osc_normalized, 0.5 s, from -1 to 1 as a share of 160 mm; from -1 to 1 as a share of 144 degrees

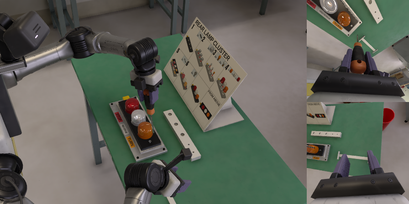R 499 -328 1062, 70 16 -69, 22 -97 0, 48. L 544 -18 1098, 3 -21 -98, 56 -80 19, 31. Base. Camera 171 -855 1979, 30 65 -70, 91 -41 1

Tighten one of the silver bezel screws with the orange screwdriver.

[0.000, 0.000, 0.000, 0.000, 0.000, 0.000, -0.03, 0.034, -0.017, -0.199, 0.067, 0.033, 0.213, 1.00, 0.000, 0.000, 0.000]
